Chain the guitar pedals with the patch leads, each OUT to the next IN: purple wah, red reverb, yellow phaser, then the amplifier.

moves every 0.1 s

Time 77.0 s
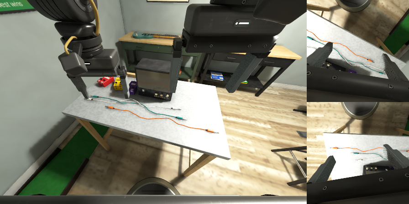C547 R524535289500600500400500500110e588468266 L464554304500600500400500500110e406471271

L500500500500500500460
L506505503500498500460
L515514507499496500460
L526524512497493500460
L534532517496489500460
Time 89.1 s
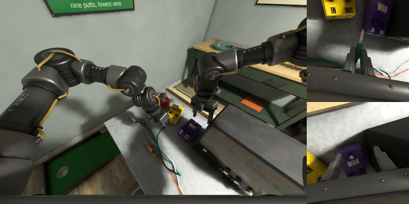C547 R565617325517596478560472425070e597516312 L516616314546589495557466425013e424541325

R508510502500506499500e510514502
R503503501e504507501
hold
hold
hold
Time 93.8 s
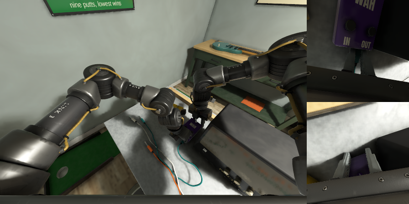C547 R565634326518596479561472426034e596530317 L539632303546589497560466427013e451555324

L490501492
L494501495
hold
hold
hold
L499500500500500500500 B500500500
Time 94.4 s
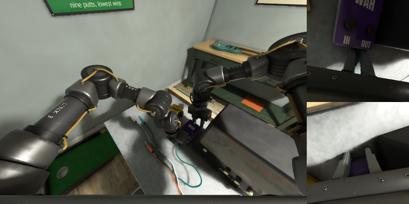C547 R565634326518596479561472426034e596530318 L537632301547588498559466427013e449556325

hold
hold
hold
L500500500
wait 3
R500498500 L500500500500500500510
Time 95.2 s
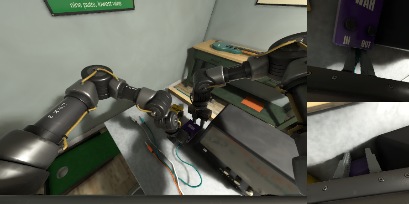C547 R565634326518596479561472426034e596530318 L537632301547588497559466427013e449556325

R501486501
R500473504500500500540 L499498500
R495465517501502502540 L493490501500498501500
R490466532502504503540 L485481503500496501500
R483475547503506505540 L479481510501491502500
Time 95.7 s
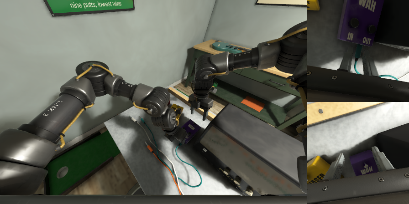C547 R562620336514597480559476423071e595522316 L533627302546589499563467430023e446552325

R477486556503508507526e476499508 L475488516502485503509
R474491561504509509500e472504510 L471494521503479504500
R472491559505510510500 L469498523504475505500
R466485553505510510500 L468500523504472506500
R461481546505510510500 L468499523504470507500
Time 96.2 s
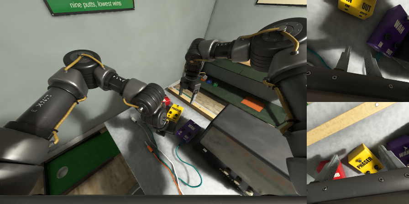C547 R547613364495599486548490413090e581524320 L518625313534591522589476460032e443543325

R456491534504509509500 L467500522503469507500e512476496
R455505525503507507500 L468500521502469507500e517469493
R460514517502506506500 L468500521501469508500e520464490
R465516513502504505500 L467499522500468508500e518466489
R472515509502503504500 L465499521499468508500e513477491
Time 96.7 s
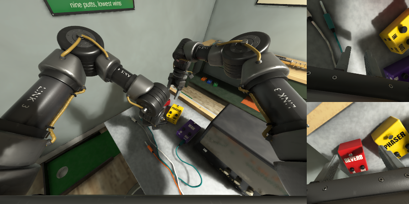C547 R527616375483598491539499408090e566532324 L501625324506593535598489513032e450528321

R477512507501502502500 L464499520498468508500e509480492
R487508504 L464499520498471507500e502486495
R495503502 L467499519498476505500e495494499
L472499516498482504500
L478499513498487503500
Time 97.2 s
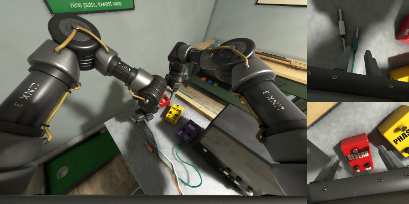C547 R523619377481598492538499407090e560536324 L484625333482594529584499554032e450523320

L487500507499493502500
L495500502
hold
hold
R497511500500498501500 L501509499500499500500
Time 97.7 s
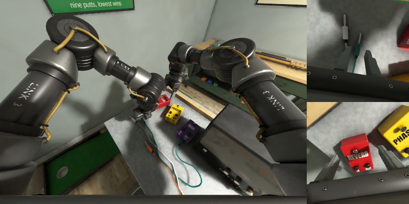C547 R523619377481598492538500408090e560536325 L482625335480594528582500558032e448523320

R493523501500495501500 L502519499500498500500
R494530501500496500500 L502523500
R497529501 L501520500
R500524500 L500516499
R500517499501500500460 L500512499500500500468
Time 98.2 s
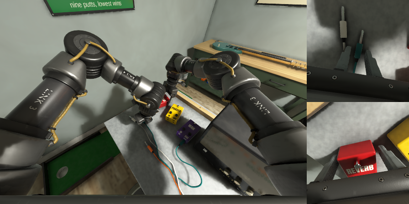C547 R521633377481598491542500409090e557545325 L483635334479594527581501559032e451531322

R500509500501500500460
R500504500500500500460 L500502500
R500500500500500500460
R500500499500500500490
R500500499499500500490
